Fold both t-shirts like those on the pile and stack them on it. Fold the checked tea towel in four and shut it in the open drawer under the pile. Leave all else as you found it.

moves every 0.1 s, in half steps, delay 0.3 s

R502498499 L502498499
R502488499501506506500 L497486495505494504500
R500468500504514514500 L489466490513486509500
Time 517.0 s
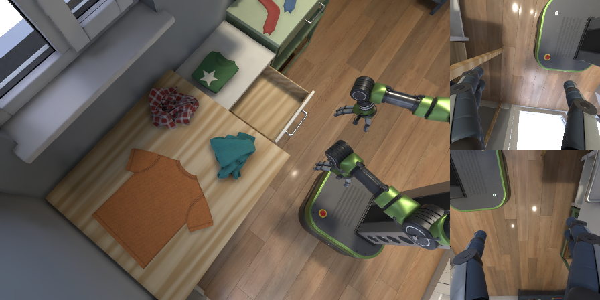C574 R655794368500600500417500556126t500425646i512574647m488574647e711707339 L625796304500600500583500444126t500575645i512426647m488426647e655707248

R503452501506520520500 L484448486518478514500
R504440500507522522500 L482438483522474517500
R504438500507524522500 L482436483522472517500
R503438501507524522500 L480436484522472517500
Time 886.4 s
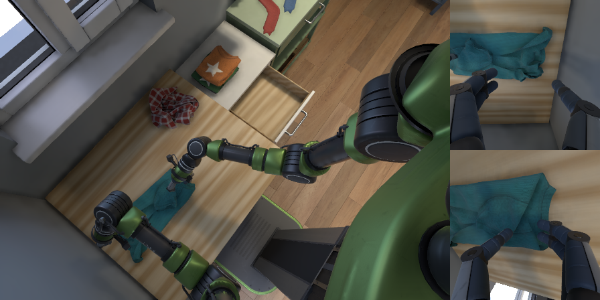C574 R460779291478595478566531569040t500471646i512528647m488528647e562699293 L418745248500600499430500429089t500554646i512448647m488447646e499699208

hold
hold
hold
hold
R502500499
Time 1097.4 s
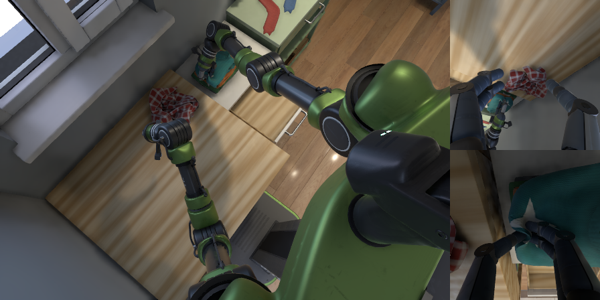C574 R487783419495600500561503580000t500494641i512509645m488511645e537691364 L451739330500596528401497510069t500544646i512457646m488458647e496723238

R496496490t500498500i500509501
Rt500501500m500506500
Rm500503500
R497492492i500501500m500501500
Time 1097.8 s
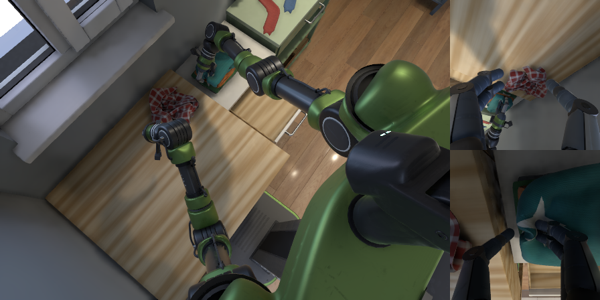C574 R486783418495600500561503580036t500473645i512526646m488526646e538693362 L451739329500596528401497510069t500544646i512457646m488458647e496723238

R496486486503500501500
R493480481504500502500i500499501m500499501
R491478478504500502500i500498501m500497501
R488476477504500502500i500496500m500496500
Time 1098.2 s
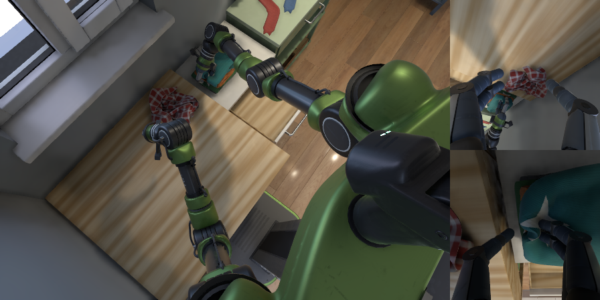C574 R485783417495600500561503580039t500474645i512530646m488530646e538694361 L451739330500596528401497510069t500544646i512457646m488458647e495723238

R488474477505500504500i500495499
R491464478506500506500m500497499
R496454479509500506500i500498500m500498500
R500442481510500508500
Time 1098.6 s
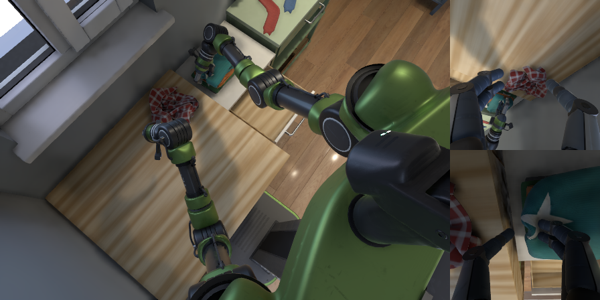C574 R483780414494600502561502580037t500474645i512529647m488528647e540701355 L451739330500596528401497510069t500544646i512457646m488458647e496723238

R504434483511500507500 L501498497
R505428485513500509500
R507432489513500509500
R506452491
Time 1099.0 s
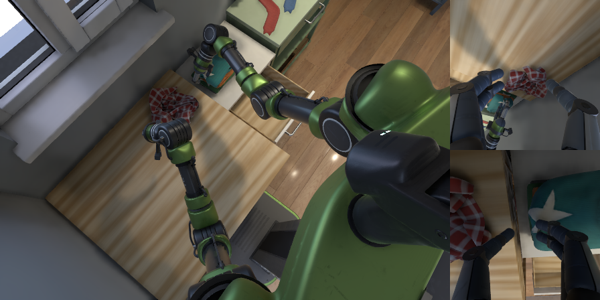C574 R482772411491599507561500580034t500474645i512525647m488525647e543708348 L451739330500596528401497510069t500544646i512457646m488458647e496723238

hold
hold
hold
hold
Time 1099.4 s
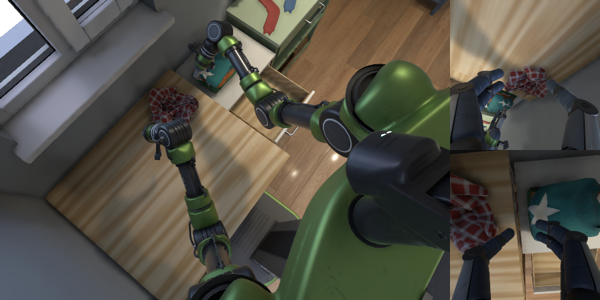C574 R483761410486598514561497579034t500474645i512525647m488525647e547712342 L451739330500596528401497510069t500544646i512457646m488458647e495723238

hold
R501498497503502498500t500492500i500508500m500508500
R501498497510502496500t500483500i500516500m500517500
R501498497513504494500t500479500i500521500m500521500
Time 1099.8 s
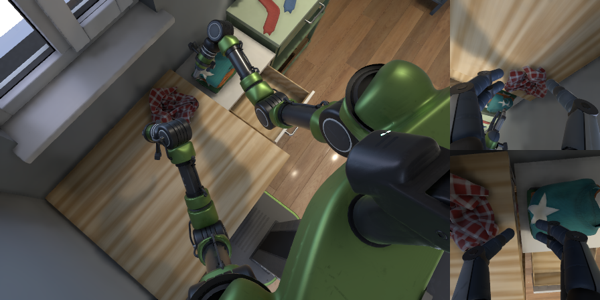C574 R483761410486598514561497579034t500474645i512525647m488525647e547712342 L451739330500596528401497510069t500544646i512457646m488458647e495723238

R501498497515504493500
R501500497516504492500
R501502497518504491500
R502504499518506491500
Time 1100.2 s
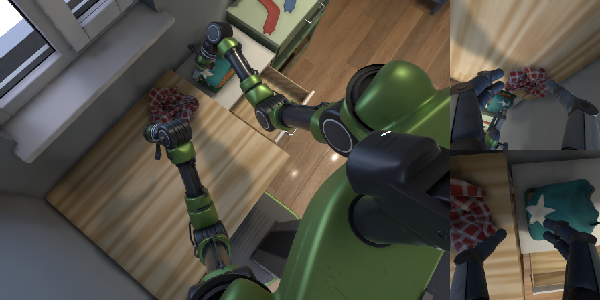C574 R483761410488597519562492578066t500457646i512541647m488541647e547713340 L451739330500596528401497510069t500544646i512457646m488458647e495723238

R502504499518506491500
R503506501521506492500
R504506502522506491500
R504508502522506491500
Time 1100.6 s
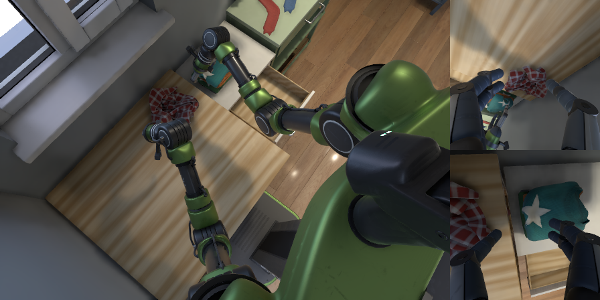C574 R483761410494595529563481575077t500452645i512547647m488546647e547715337 L451739330500596528401497510069t500544646i512457646m488458647e495723238

R507510503521506489500
R505510504521506489500
R506510506522506491500
R506514506522506491500
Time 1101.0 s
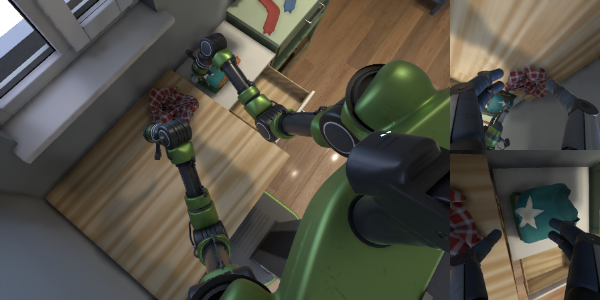C574 R484763411501591541565468569077t500452645i512547647m488546647e547717333 L451739330500596528401497510069t500544646i512457646m488458647e495723238

R506516506524506490500
R506516506521506489500
R506518506518506491500
R508526509513504494500
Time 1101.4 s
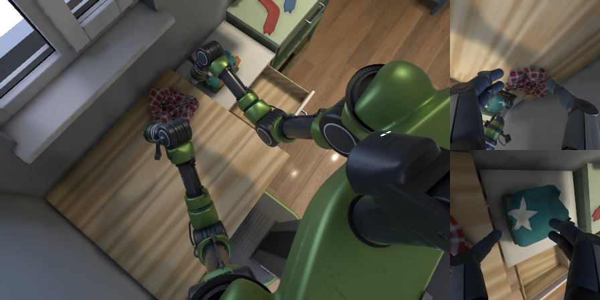C574 R485765413508585553565455562077t500452645i512547647m488547647e548718329 L451739330500596528401497510069t500544646i512457646m488458647e495723238

R509534511
R510540512
R512538516
R514534519
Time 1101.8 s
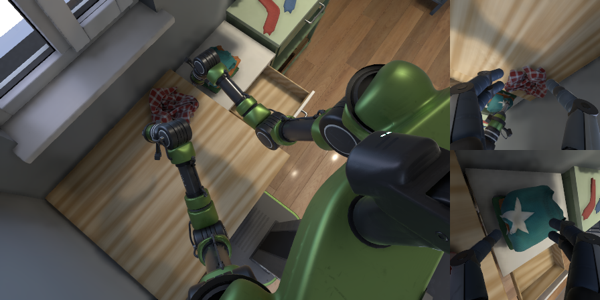C574 R486769415515578561564446555077t500452645i512547647m488547647e548719326 L451739329500596528401497510069t500544646i512457646m488458647e495723238

R517530520
R517524523
R517518523
R516510525
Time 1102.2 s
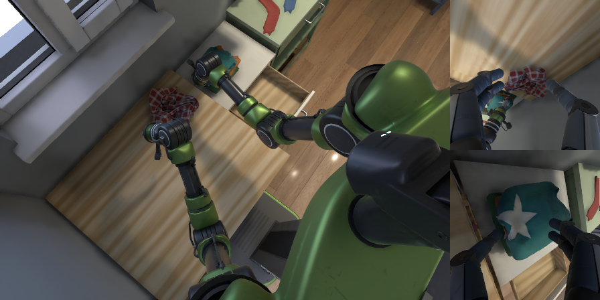C574 R489776418515578561564445554077t500452645i512547647m488547647e548719328 L451739330500596528401497510069t500544646i512457646m488458647e495723238

R516506525
R513502525
R512500523
R508498514
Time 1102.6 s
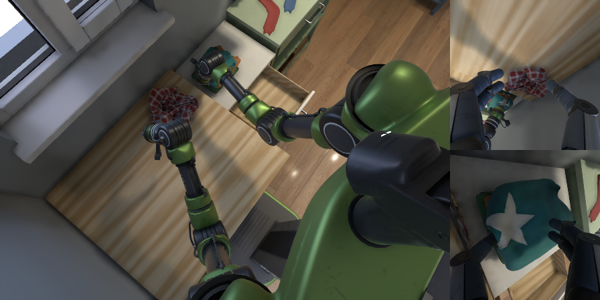C574 R492780422515578561564445554077t500452645i512547647m488547647e548718330 L451739330500596528401497510069t500544646i512457646m488458647e495723238

R504498507
hold
hold
hold
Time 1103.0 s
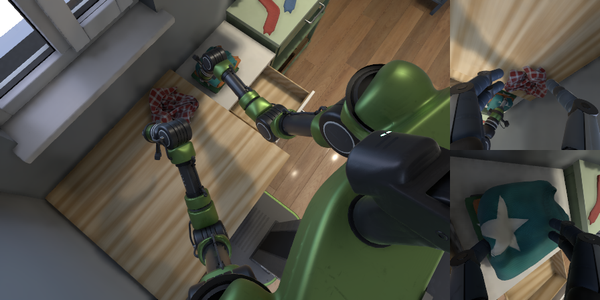C574 R493780426514578561564445554077t500452645i512547647m488547647e548717333 L451739330500596528401497510069t500544646i512457646m488458647e495723238

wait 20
Rt500500501
hold
hold
hold
hold
hold
Rt500500499
hold
R499498498
R496498500
R490498504
R488498507
R486498508
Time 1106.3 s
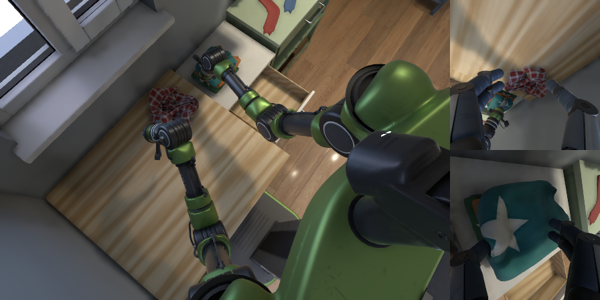C574 R493780426515578561564445554078t500452645i512547647m488547647e548717333 L451739330500596528401497510069t500544646i512457646m488458647e495723238

R485498507
R484496508
R482496509
R482496509
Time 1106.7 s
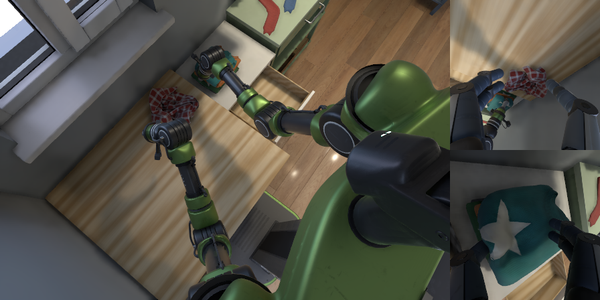C574 R491780428515578561564445554078t500452645i512547647m488547647e546716335 L451739330500596528401497510069t500544646i512457646m488458647e495723238

R480494510
R481494507
R481494507
R483492506
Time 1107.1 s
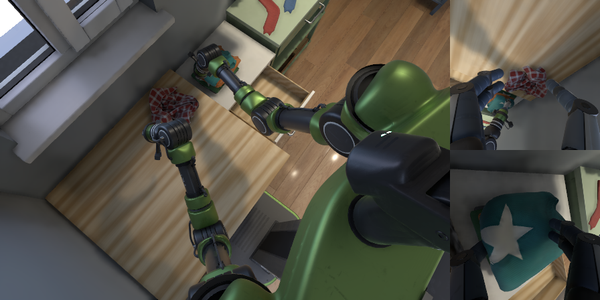C574 R488780430515578561564445554078t500452645i512547647m488547647e544714337 L451739330500596528401497510069t500544646i512457646m488458647e495723238

R484492505
R485492502t500501500
R485492502
R488492500t500500501
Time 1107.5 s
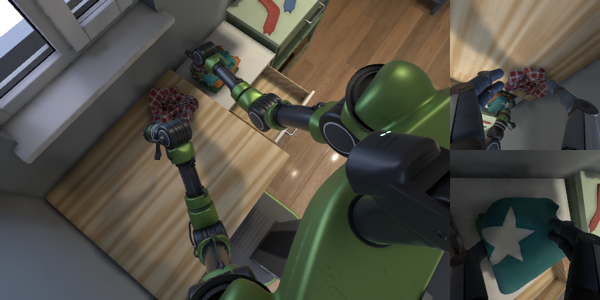C574 R485779432515578561564445554078t500452645i512547647m488547647e541711340 L451739330500596528401497510069t500544646i512457646m488458647e495723238

Rt500499500
Rt500499500
hold
hold
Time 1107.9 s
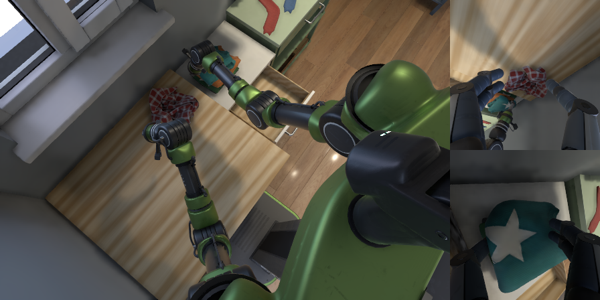C574 R482778432515578561564445554077t500452646i512547647m488547647e539710341 L451739330500596528401497510069t500544646i512457646m488458647e495723238

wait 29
R501502497
R502508496
R506512494
R507510493
R511506491
R512502490
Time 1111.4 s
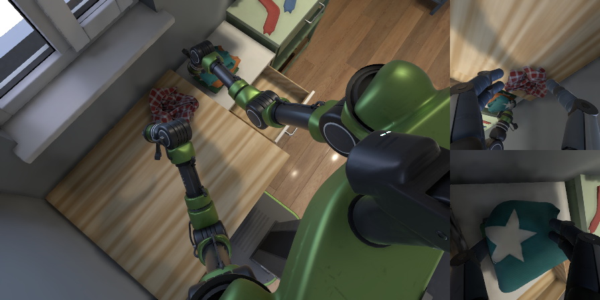C574 R482779432515578561564445554078t500452646i512547647m488547647e539710341 L451739330500596528401497510069t500544646i512457646m488458647e495723238

R516502488
R519500486
R520498487
R522498486
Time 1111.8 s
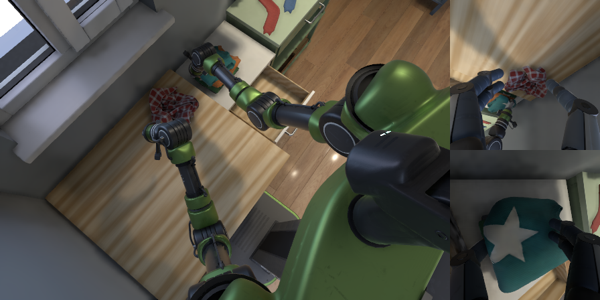C574 R484781431515578561564445554078t500452645i512547647m488547647e540711340 L451739330500596528401497510069t500544646i512457646m488458647e495723238

R520498487
R518498487
R518498487
R515496490
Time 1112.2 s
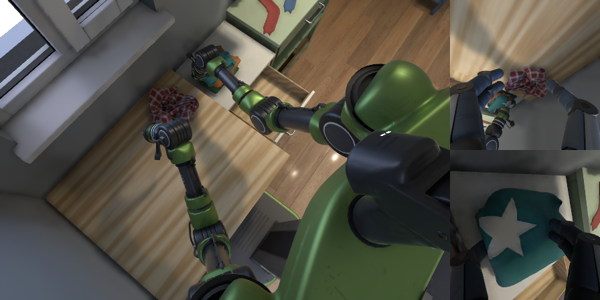C574 R486781429514578561564445554078t500452645i512547647m488547647e543713337 L451739330500596528401497510069t500544646i512457646m488458647e495723238

R515498490
R514496492
hold
hold
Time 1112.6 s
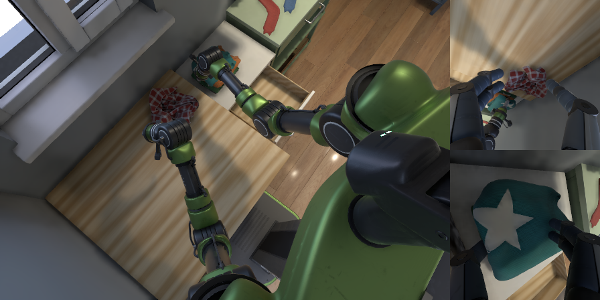C574 R490781427515578561564445554078t500451645i512547647m488547647e545715335 L451739330500596528401497510069t500544646i512457646m488458647e495723238

hold
hold
hold
hold
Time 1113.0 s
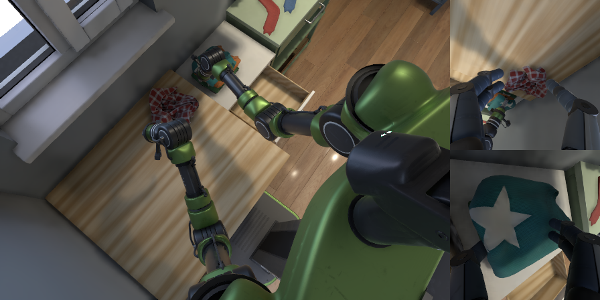C574 R492781427514578561564445554078t500451645i512547647m488547647e547716333 L451739330500596528401497510069t500544646i512457646m488458647e495723238

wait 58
R504498495
R508498490
R511498488
R515498486
R516498488
R516498488499502498500
R514498489
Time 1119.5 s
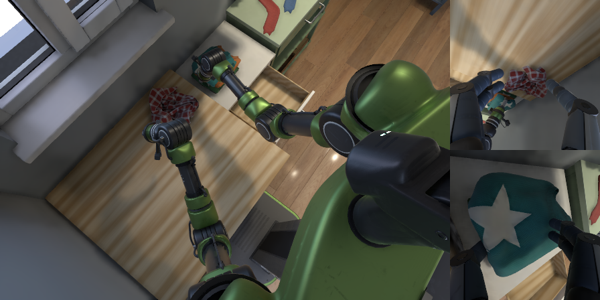C574 R492781426515578561564445554078t500451645i512547647m488547647e548717332 L451739330500596528401497510069t500544646i512457646m488458647e495723238

R511498491
R509498492500500500500t500501500
hold
R502498496
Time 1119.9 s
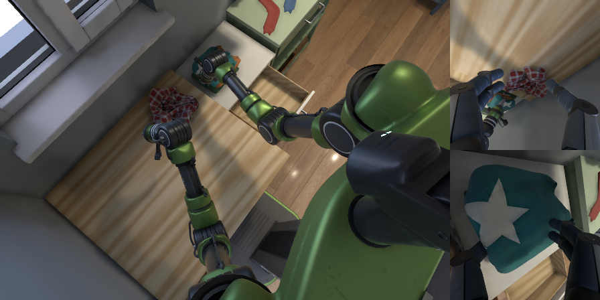C574 R495781424515578561564445554078t500451645i512547647m488547647e549718330 L451739330500596528401497510069t500544646i512457646m488458647e495723238

hold
hold
hold
hold
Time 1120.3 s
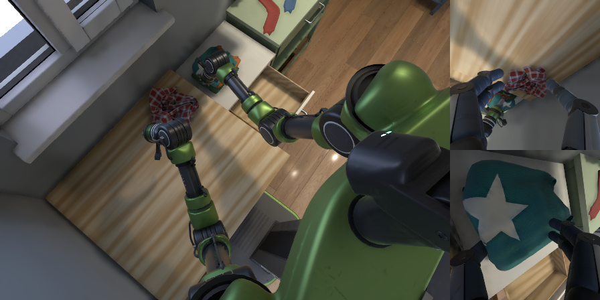C574 R496781423515578561564445554077t500452645i512547647m488547647e550719329 L451739330500596528401497510069t500544646i512457646m488458647e495723238

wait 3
R495496492
R488494484
R483492477
R482490476
R484486475501498502500
R484482475
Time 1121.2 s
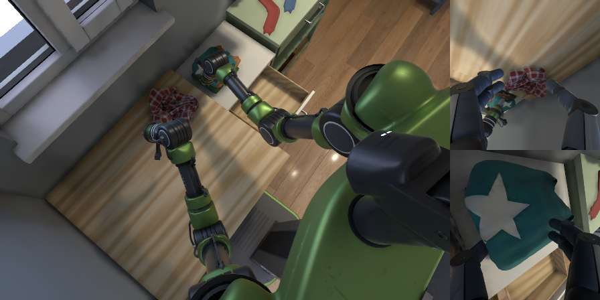C574 R495781422515578561564445554077t500452645i512547647m488547647e550719329 L451739330500596528401497510069t500544646i512457646m488458647e495723238

R484478475
R485472476
R485468476
R486464478
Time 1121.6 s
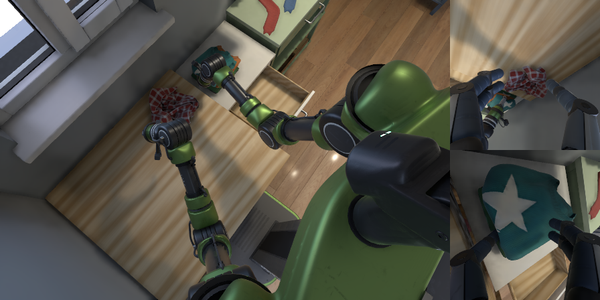C574 R492779418514578561564446555077t500452645i512547647m488547647e550720327 L451739330500596528401497510069t500544646i512457646m488458647e495723238

R487464480497498502500
R491466482493498504500
R492470484490496506500
R492470484488496507500
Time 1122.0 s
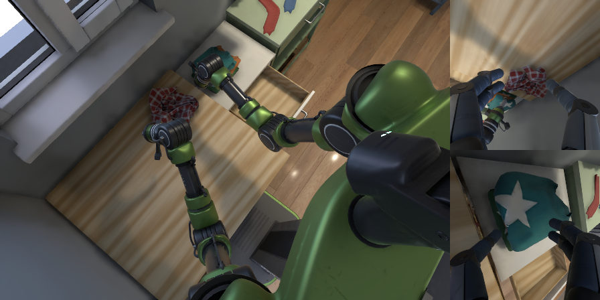C574 R489774414514578561564446555077t500452645i512547647m488547647e550720325 L451739330500596528401497510069t500544646i512457646m488458647e495723238

R492472486486496508500
R492472486485496507500
R492474486485496507500
R493474485486494508500
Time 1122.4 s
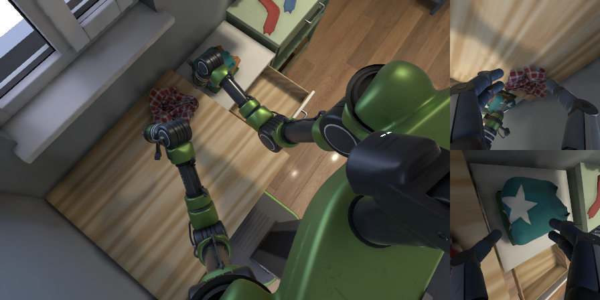C574 R488769412511581558564450558077t500452645i512547647m488547647e550720325 L451739330500596528401497510069t500544646i512457646m488458647e495723238

R494476487488494507500
R495476489488496507500
R495480492488496507500
R495480492488496507500
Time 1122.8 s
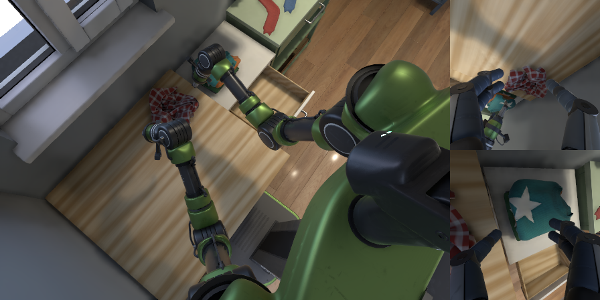C574 R486764409505586550565459564077t500452645i512547647m488547647e550720327 L451739330500596528401497510069t500544646i512457646m488458647e495723238

R496482493488496507500
R499484494490496506500
R500486496490496506500
R500488496490496506500
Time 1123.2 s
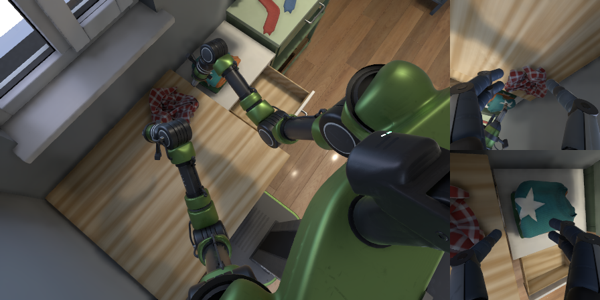C574 R485761407499590544565467569077t500452645i512547647m488547647e550719328 L451739330500596528401497510069t500544646i512457646m488458647e495723238

R500490496492498505500
R499492498493498504500
R499494498495498503500
hold
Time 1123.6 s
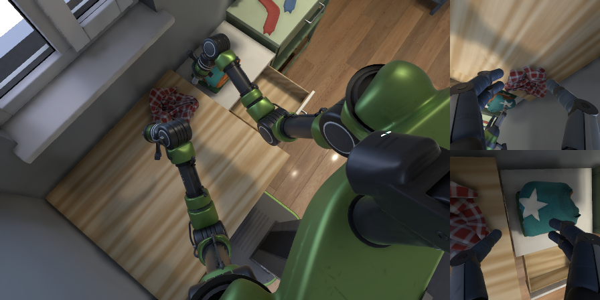C574 R484759407495592538564474572077t500452645i512547647m488547647e550718330 L451739330500596528401497510069t500544646i512457646m488458647e495723238

hold
hold
R507498512499500503500
R515500528500500507500
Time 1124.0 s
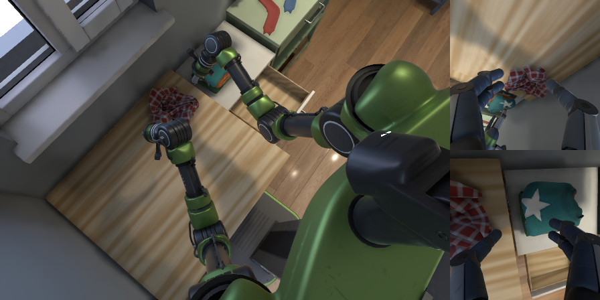C574 R484758407492594534564478574077t500452645i512547647m488547647e549718332 L451739330500596528401497510069t500544646i512457646m488458647e495723238

R520502544499498510500
R524506549500498512500
R523508552501496513500
R523512552500498514500
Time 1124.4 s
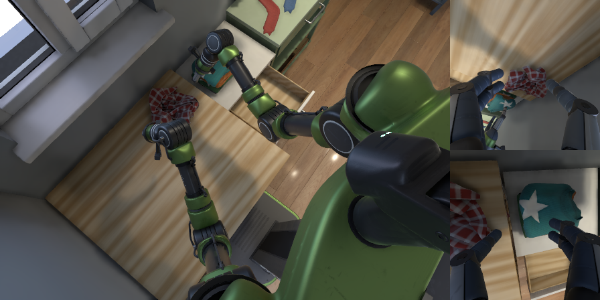C574 R485758410490594534564480574077t500452645i512547647m488547647e550717333 L451739329500596528401497510069t500544646i512457646m488458647e495723238

R520518551500498514500
R519520549501498516500
R515524547501496516500
R515526543501496516500
